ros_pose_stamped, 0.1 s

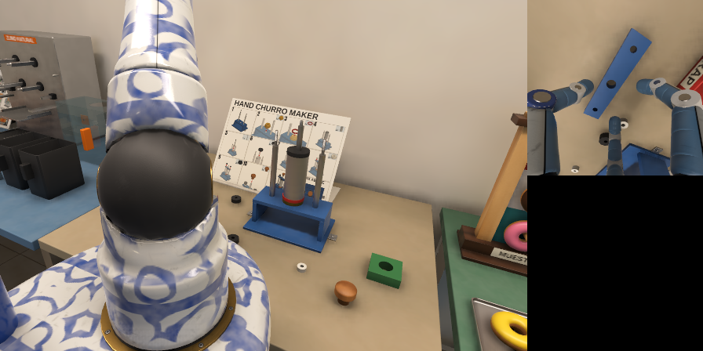R 362 237 55, -1 0 -100, 100 -1 -1, 62, tips 0 -39 146, 34 19 146, -34 19 146. Base. Camera -162 -204 511, 83 34 -44, 40 -91 5
pose: {position: {x: 0.3624, y: 0.2371, z: 0.0548}, orientation: {x: -0.711, y: -0.703, z: 0.003, w: 0.001}}
gripper: {position: 0.0621}
thumb: {thumb_x: 0.0000, thumb_y: -0.0391, thumb_z: 0.1462}
index: {index_x: 0.0340, index_y: 0.0192, index_z: 0.1462}
middle: {middle_x: -0.0340, middle_y: 0.0193, middle_z: 0.1461}
base: {forward: 0.0000, left: 0.0000, turn_left: 0.000}

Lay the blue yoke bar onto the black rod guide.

pose: {position: {x: 0.3623, y: 0.2384, z: 0.0291}, orientation: {x: -0.714, y: -0.700, z: 0.004, w: 0.001}}
gripper: {position: 0.0617}
thumb: {thumb_x: 0.0000, thumb_y: -0.0388, thumb_z: 0.1461}
index: {index_x: 0.0332, index_y: 0.0199, index_z: 0.1462}
middle: {middle_x: -0.0336, middle_y: 0.0199, middle_z: 0.1461}
base: {forward: 0.0001, left: 0.0000, turn_left: 0.000}
